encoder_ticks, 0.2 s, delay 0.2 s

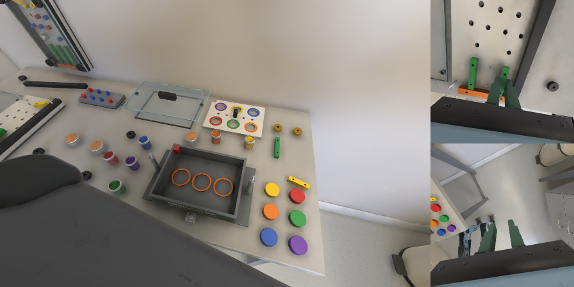R joints 135 80 -79 128 106 -106 51, 373 -366 182, 0 0 -100, 0 -100 0, 26. L joints 124 113 -94 87 -90 87 -17, 237 732 44, 1 0 -100, 17 -99 0, 11. Torso joints 318. Base. Camera 209 30 429, 55 24 -80, 40 -91 0
3581,2954,1154,3502,3254,837,2624,26,3457,3338,984,3040,1022,3036,1858,11,318,0,0,2048

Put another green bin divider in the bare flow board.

3580,2954,1154,3502,3254,837,2624,26,3452,3337,965,3038,1025,3013,1857,7,318,0,0,2048
